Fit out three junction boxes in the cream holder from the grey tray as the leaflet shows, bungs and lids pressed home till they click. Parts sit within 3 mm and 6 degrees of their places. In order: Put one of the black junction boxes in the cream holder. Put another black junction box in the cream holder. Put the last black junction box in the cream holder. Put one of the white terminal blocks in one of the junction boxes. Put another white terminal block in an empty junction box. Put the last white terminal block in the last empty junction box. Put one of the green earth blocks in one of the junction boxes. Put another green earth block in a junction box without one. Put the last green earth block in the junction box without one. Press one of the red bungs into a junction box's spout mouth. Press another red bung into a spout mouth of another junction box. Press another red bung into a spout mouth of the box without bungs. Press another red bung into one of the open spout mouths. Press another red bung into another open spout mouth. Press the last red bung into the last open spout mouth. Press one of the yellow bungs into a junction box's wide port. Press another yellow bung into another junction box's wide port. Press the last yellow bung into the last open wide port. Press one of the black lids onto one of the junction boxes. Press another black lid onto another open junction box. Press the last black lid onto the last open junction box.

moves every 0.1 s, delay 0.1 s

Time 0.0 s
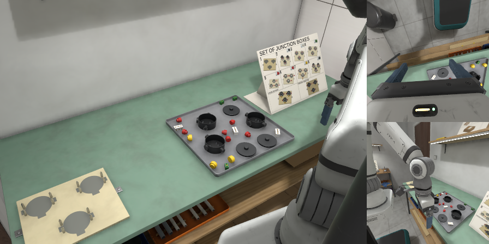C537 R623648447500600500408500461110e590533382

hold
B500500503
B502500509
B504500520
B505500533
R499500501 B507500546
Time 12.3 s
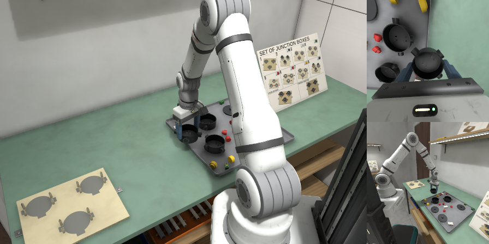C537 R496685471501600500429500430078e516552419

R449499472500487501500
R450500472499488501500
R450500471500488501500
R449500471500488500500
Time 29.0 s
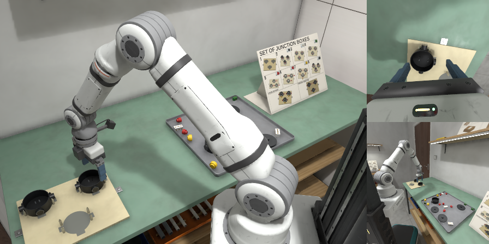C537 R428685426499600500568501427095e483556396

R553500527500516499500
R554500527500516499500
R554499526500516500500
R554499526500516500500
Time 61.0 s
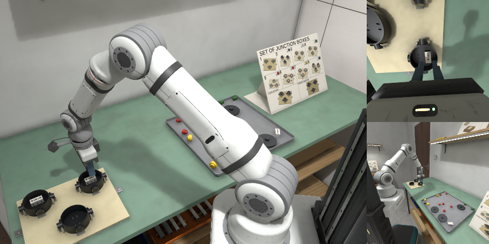C537 R420689429500600500443500582029e478562398

R553491519499493500500
R554496520500493499500
R555499521500493499500
R555500521500493499500
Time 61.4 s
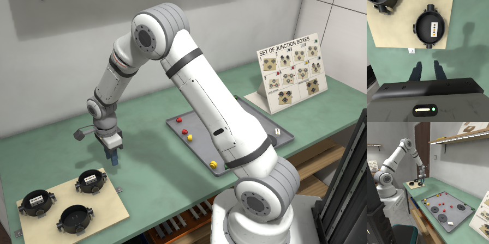C537 R441685437500600500436500576031e490554402

R555500521500493500500
R554500520500493500500
R554500520500493499500
R555500521500493499500
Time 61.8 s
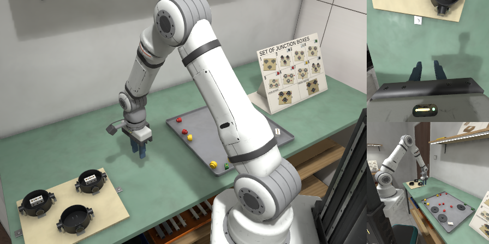C537 R463685446499600500428500570031e501550407

R555500521500493499500
R555499521500494500500
R555500520501493499500
R555500520501493499500
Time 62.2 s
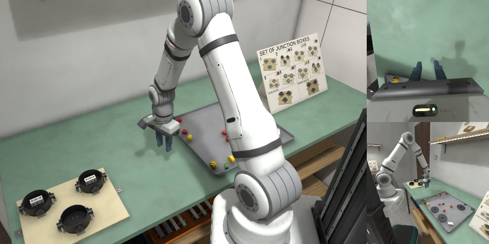C537 R485685454499600500422500563031e513548412

R554500520500493499500
R554499521500493500500
R555500521500493499500
R555500521500493499500
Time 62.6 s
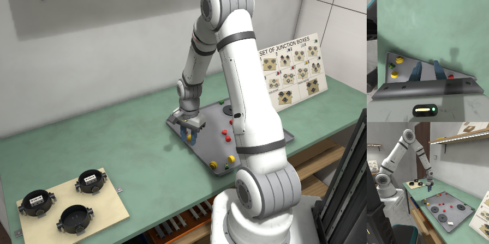C537 R507685463499600500416499554031e525548417

R555500521500493499500
R555500521500493499500
R555500520500494499500
R554500520500494500500
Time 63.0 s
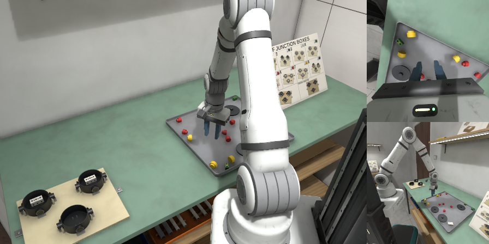C537 R529685471500600500411500545031e537549422

R554500521500493500500
R555500521501493499500
R555500520501493499500
R555500520500493499500
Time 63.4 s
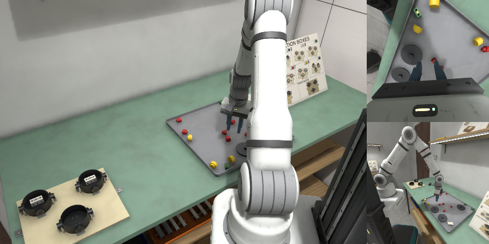C537 R551685480500600500407500537031e550552425

R555499521500493499500
R554500520500493499500
R554500520500493499500
R553502520500493500500
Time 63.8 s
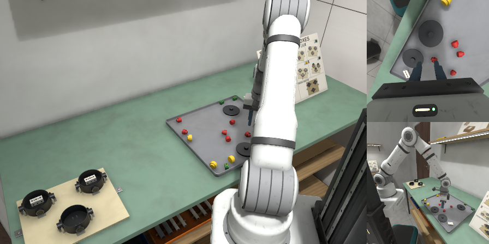C537 R573685488500600500404500527031e561558429

R551507519500494500500
R547513517500494499500
R534520513500495499500
R520524508501496499500
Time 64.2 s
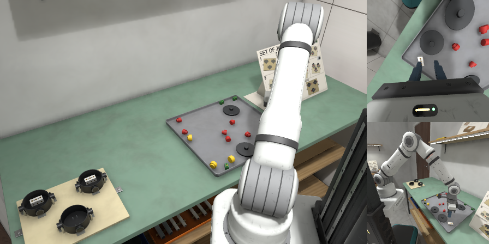C537 R593689496500600500402500518031e572567434

R508518503501497500500
hold
hold
hold
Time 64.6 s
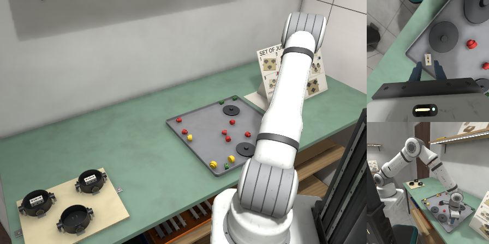C537 R597695498500600500401500515031e574570436

R500500500
hold
R500500500
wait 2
R499506500
R499513500
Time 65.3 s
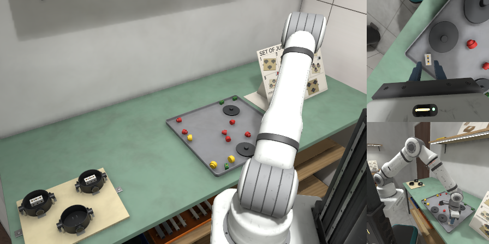C537 R597695498500600500401500515031e574571436

R499517500
R500517500
R500514500
R500511500
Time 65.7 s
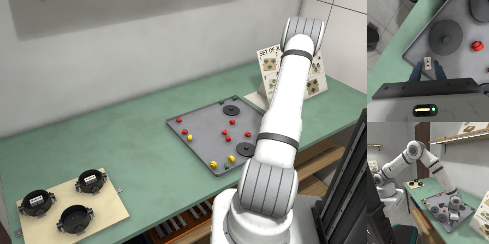C537 R596702497500600500401500515031e574575438

R500506500
hold
R500500500
R500500500500500500469
hold
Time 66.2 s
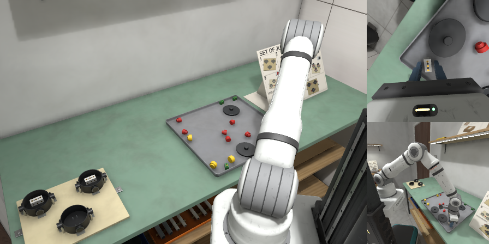C537 R596704497500600500401500515031e575576439

hold
hold
hold
hold
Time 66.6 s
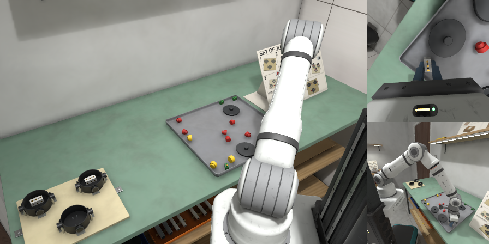C537 R596704497500600500401500515017e575576439

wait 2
R500488500
R499476499
R494464496500495500500
R485461491499490500500
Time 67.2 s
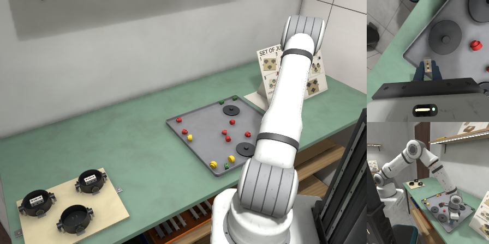C537 R596696497500600500401500513017e573570436

R471467484500486500500
R458477476500484500500
R450489472499483500500
R448495471499482500500
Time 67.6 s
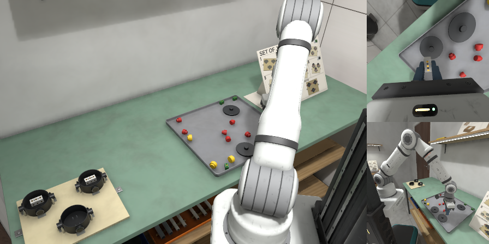C537 R581685488500600501400500491017e564558428

R448500470500482500500
R449500470500482500500
R448500470499483500500
R448500471499483501500
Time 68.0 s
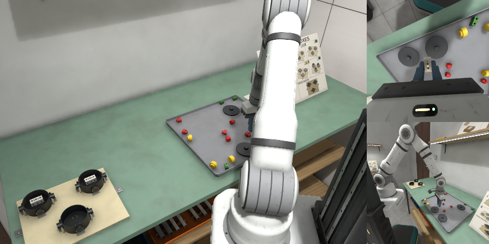C537 R560685476501600500406501467017e552551423

R448500471500482501500
R448499470500482501500
R448500470500482500500
R448500470499482500500
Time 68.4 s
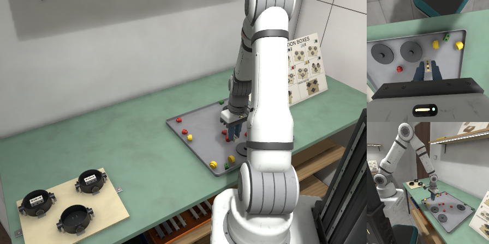C537 R539685464500600501417501444017e541546417

R448500470499482501500
R448500470500483501500
R448500471500483501500
R447500470500482501500
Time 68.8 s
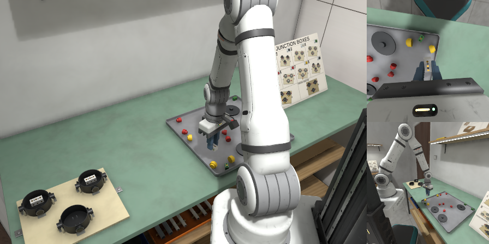C537 R518685451500600501433501426017e529543412

R447500470499482501500
R447500470499482500500
R448499471500483500500
R448500471500483501500
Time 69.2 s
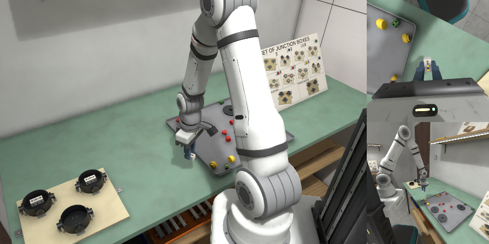C537 R497685439501600500454501411017e517542405

R447500470500482501500
R447500470499482501500
R447499470499482501500
R447499471499483501500
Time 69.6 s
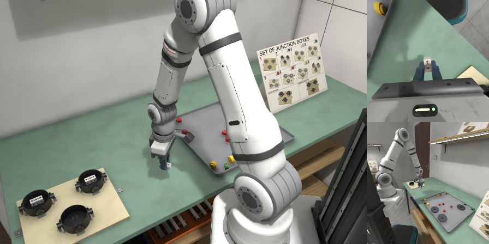C537 R477685426500600500478500403017e505543398

R447500471500483500500
R447501470500482500500
R447500470499482500500
R447499471499482501500
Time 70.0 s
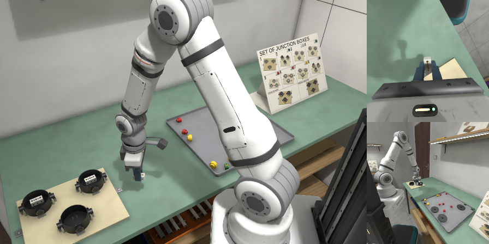C537 R456685414501600500503500400017e494545390

R447500471499483501500
R447500470500483501500
R447500470500483501500
R448500470500482500500
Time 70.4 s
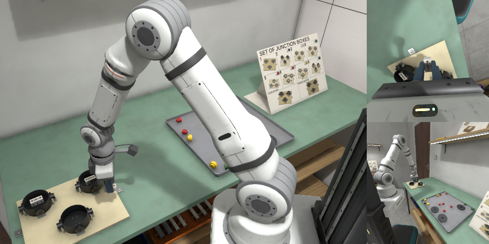C537 R435685402500600500527500404017e484550383

R450503472499482500500
R453508474500483500500
R463515479500486501500
R475520486500489501500
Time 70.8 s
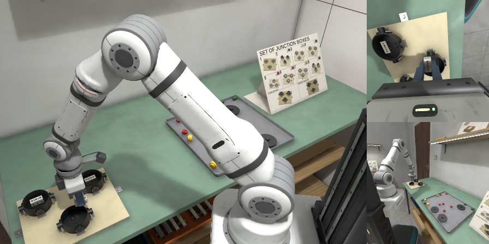C537 R416688391501600500549500413017e473558377

R488515493499494501500
R496506498
hold
R501499501500500500500
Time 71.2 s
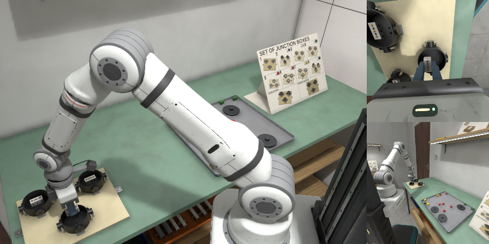C537 R413692389500600500553500415017e470561376

hold
hold
hold
R499507500
R499514501500499500500
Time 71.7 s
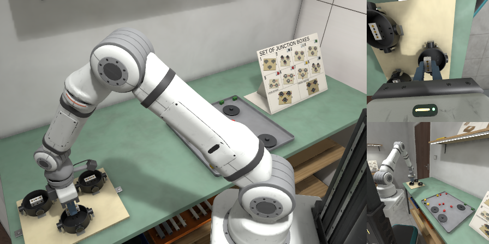C537 R413693389500600500553500416017e469561377

R499518501
R500516501
R500514500
R500511500
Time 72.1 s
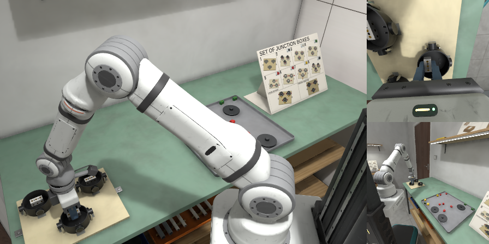C537 R413700390500600500554500416017e466566378

R500506500
hold
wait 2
R501501500500500500510
R501501500500500500505
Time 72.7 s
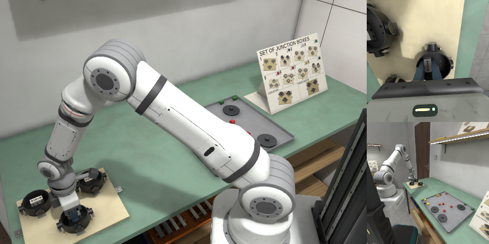C537 R413701390500600500554500416017e465567378

hold
hold
hold
hold
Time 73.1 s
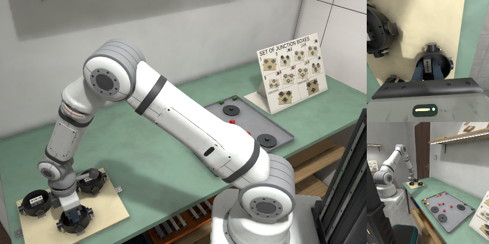C537 R413701390500600500554500416022e465567378

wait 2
R500488500
R501476500500501500500
R507466503500506500500
R516466507500512500497
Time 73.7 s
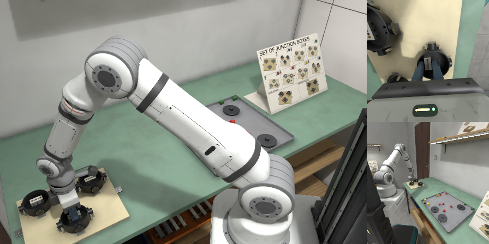C537 R413695390500600500553500415022e469561377

R528473514500517500500
R538482519500519500500
R543491522500520499500
R544496522500520499500
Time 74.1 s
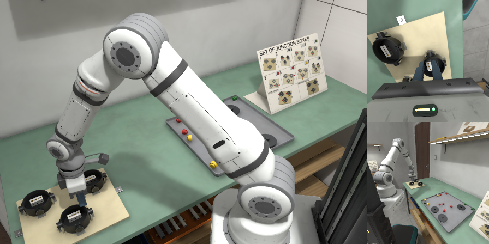C537 R425686396499600500532500405019e480552380

R545499522500520499500
R545500522500521500500
R545500522500521500500
R545500522500520500500
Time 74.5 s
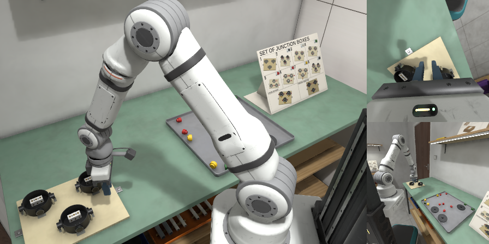C537 R443685405499600500503500400019e489547386

R544500523500520499500
R545500523501520499500
R545500522501520499500
R545500522500520500500
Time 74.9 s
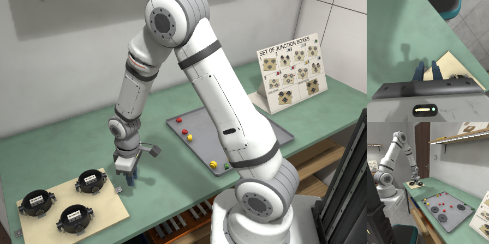C537 R461685414500600500475500403019e498544391

R545500522500521500500
R545500522500521500500
R544499522500520499500
R544499523500520499500
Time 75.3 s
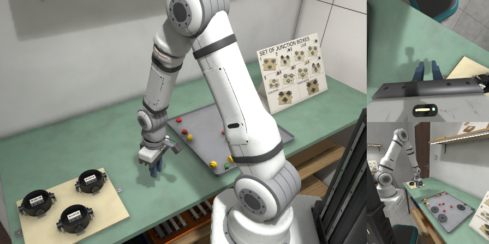C537 R479685423499600500448499415019e508541397

R545500522500520499500
R545500522501520500500
R546500521501520500500
R546500521500520499500
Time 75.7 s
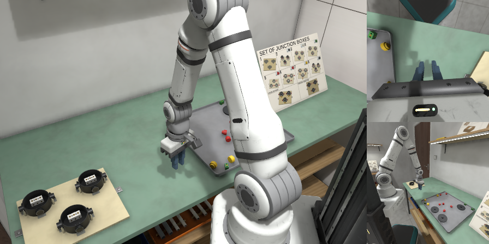C537 R497685432499600500426499433019e518541403

R546500521500521499500
R546500520500521499500
R547500518501520499500
R547501518501520499500
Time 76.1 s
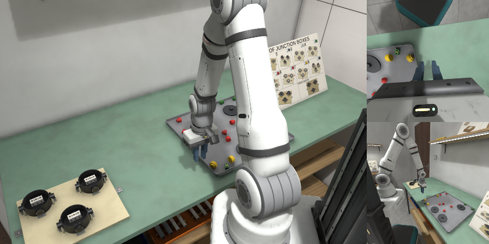C537 R516685440499600500410499457019e529541407

R546505517500520500500
R543511516500520500500
R532521512500518499500
R519527507500515499500
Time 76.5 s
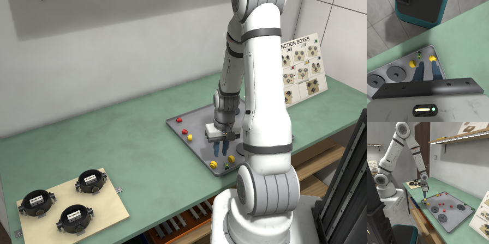C537 R534688447499600500401499484019e538544415

R508520503500509499500
hold
R500500500
hold
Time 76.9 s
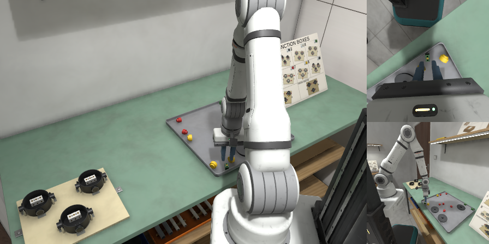C537 R537695448500600500400500495019e539548420

hold
hold
hold
R500509500
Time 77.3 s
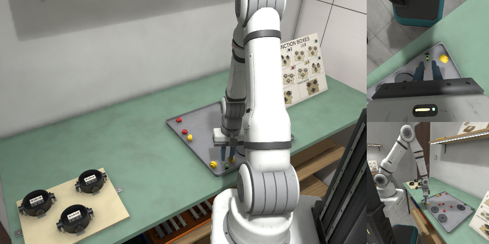C537 R537695448500600500400500495019e539548420

R500519500
R500522500
R500518500
R500510500
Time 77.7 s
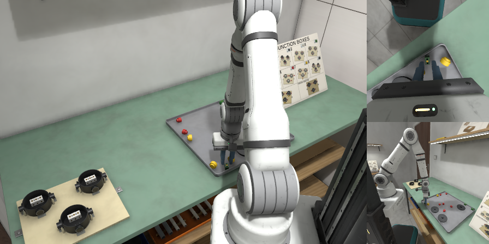C537 R537701448500600500400500495019e539553426

hold
R500500501
R500500500500500500481
hold
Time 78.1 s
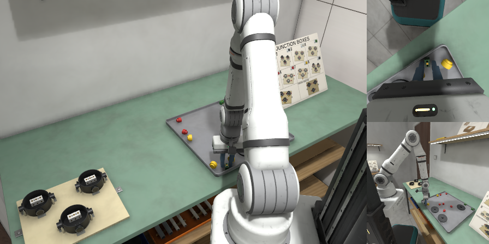C537 R537703448500600500400500495019e539554427

hold
hold
hold
hold
R500491500
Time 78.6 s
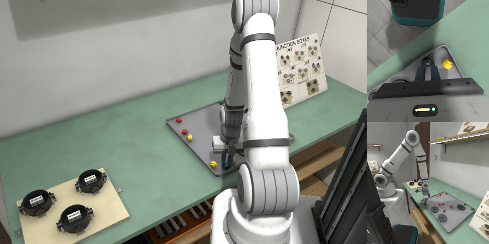C537 R537703448500600500400500495012e539554427

R500482501
R496479504
R493485507
R493499508500500500500
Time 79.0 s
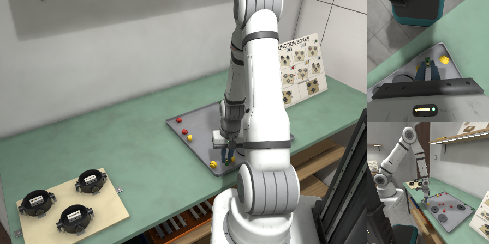C537 R536697449500600500400500495012e538549422

R496511505
R499518501
R499517500
R500511500
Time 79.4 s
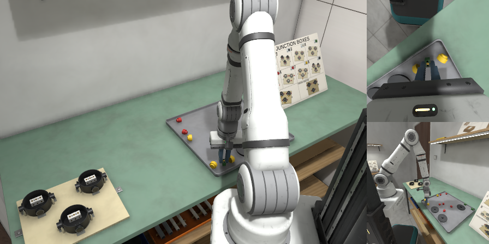C537 R534702451500600500400500495012e537554427

hold
hold
hold
R500500500500500500510
R500500500500500500509
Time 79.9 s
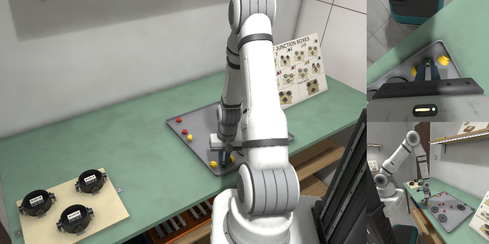C537 R535703451500600500400500495012e537554428

hold
hold
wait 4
R500491500500499500500
R500484500500497500510
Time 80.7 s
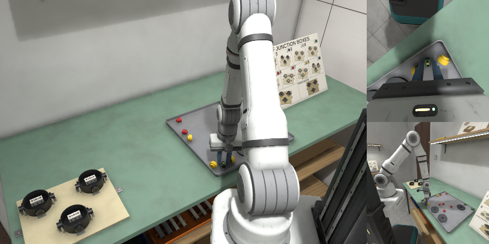C537 R535702451500600500400500494021e537554427

R500486500500491500500
R500493499500484500500
R500497500500481500500
R500498500500480500500
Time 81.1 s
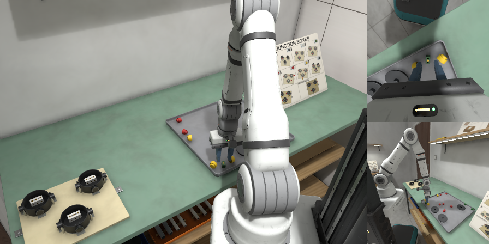C537 R534698451500600500403500476031e537551423

R500498500500480500500
R500498501500480500500
R500498500500480500500
R500498500500480500500
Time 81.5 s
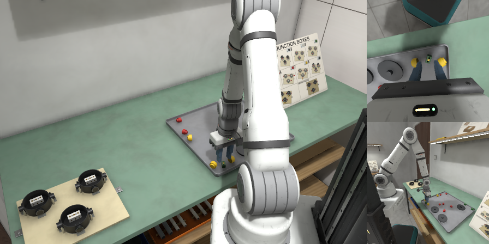C537 R535697451500600500414500450031e538550423

R500497500500480500500
R500497500500480500500
R500497499500480500500
R500498500500481500500
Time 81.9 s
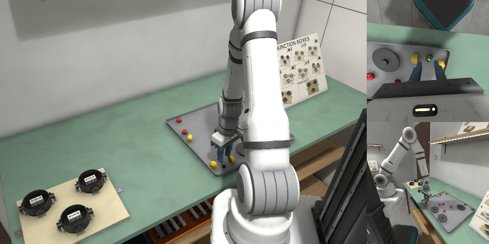C537 R534696451500600500431500427031e538549422

R499498500500481500500
R499498499500480499500
R499498498500480499500
R499499498500480500500
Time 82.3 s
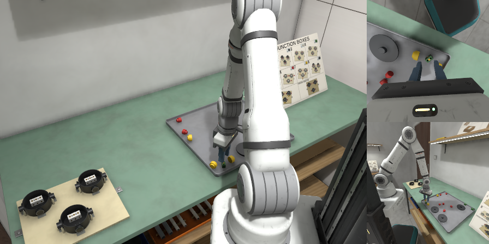C537 R534696450500600500454500411031e537549421

R499499499500480500500
R499498499500480500500
R499498498500480500500
R499498498500480500500
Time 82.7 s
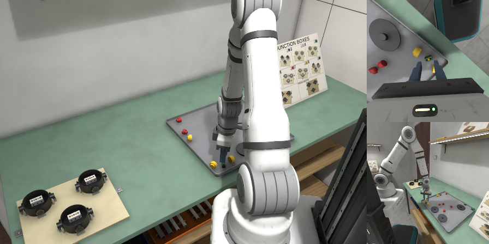C537 R534695450500600500481500402031e537548420

R499498499500481500500
R499498499500482500500
R500499499500488500500
hold
